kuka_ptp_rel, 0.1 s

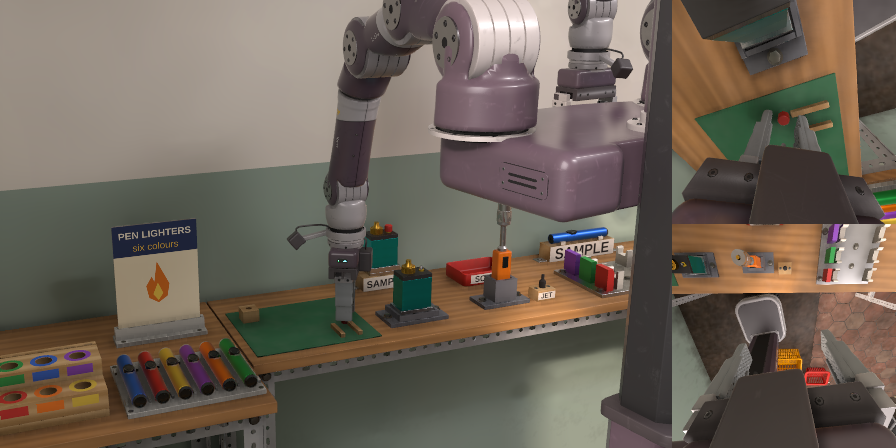R joints 15 6 27 131 0 16 -15, 294 -252 1126, 0 0 -100, 0 -100 0, 94. L joints -10 78 22 62 -1 18 -119, 480 115 828, 0 0 -100, -77 64 0, 32. Torso joints 904. Base. Camera -730 900 1408, 81 -51 -28, -54 -84 0

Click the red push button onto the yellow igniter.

L: PTP_REL {A1 0.02, A2 0.23, A3 -0.12, A4 -0.23, A5 0.00, A6 0.11, A7 -0.02}
